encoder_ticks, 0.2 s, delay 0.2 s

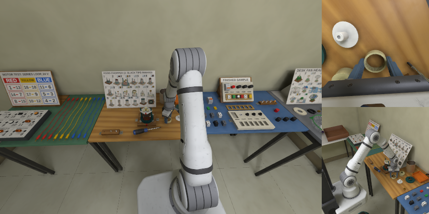R joints 4 37 115 0 29 127, 539 -38 17, 0 0 -100, -75 66 0, 54. Torso joints 477. Base. Camera 3 133 710, 69 -15 -71, -21 -98 0
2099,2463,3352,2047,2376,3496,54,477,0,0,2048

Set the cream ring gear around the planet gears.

2093,2437,3350,2047,2404,3496,45,477,0,0,2048
